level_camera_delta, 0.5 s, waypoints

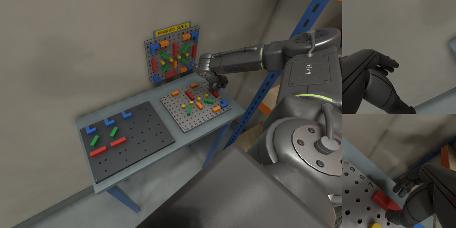R 206 546 562, 0 100 1, 84 -1 54, 29, tips 12 18 104, 19 60 105, 5 60 106, -8 34 52, -18 32 47. L -426 271 107, 0 100 0, 62 0 -78, 81, tips 13 10 103, 18 -89 104, 3 -90 105, -11 -90 102, -24 -88 86. Base. Head -38 53. Camera 1480, 0 80 60, 100 0 0

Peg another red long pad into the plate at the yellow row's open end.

R337485394499428500501t500500500i500500500m500500500r500500503l500500503 L500500500500500500500 B500500500
